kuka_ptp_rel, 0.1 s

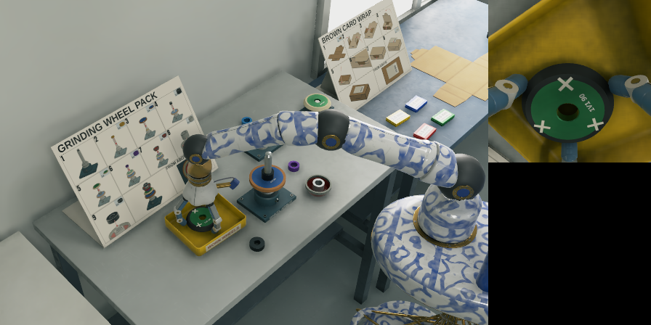R joints -15 64 2 49 -2 68 -77, 670 166 870, 0 0 -100, -6 100 0, 86, tips 0 -53 147, 43 25 147, -43 25 147. Torso joints 533. Base. Camera 155 1184 2140, 26 -68 -68, -93 -36 0

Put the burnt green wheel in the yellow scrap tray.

PTP_REL {A1 0.00, A2 0.04, A3 0.00, A4 -0.07, A5 0.00, A6 0.03, A7 0.00}
GRIP(88.1)
SET_thumb({thumb_x 0.0, thumb_y -1.0, thumb_z 0.0})
